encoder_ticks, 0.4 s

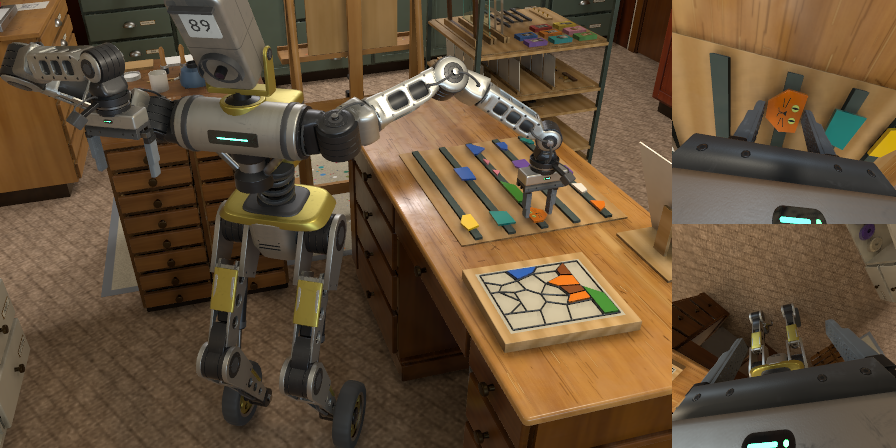R joints 136 39 -97 110 -48 99 -107, 318 -126 352, 0 0 -100, 0 -100 0, 110. L joints 72 143 -131 62 -46 56 -70, -229 654 29, 0 0 -100, 50 -86 0, 52. Torso joints 344. Base. Camera 1281 631 931, -80 -28 -54, -30 95 -5
3601,2486,948,3304,1501,3169,830,110,2864,3674,562,2756,1522,2686,1251,52,344,0,0,2048

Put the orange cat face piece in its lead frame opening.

3601,2487,948,3304,1501,3169,829,110,2850,3679,573,2764,1525,2692,1251,43,345,0,0,2048
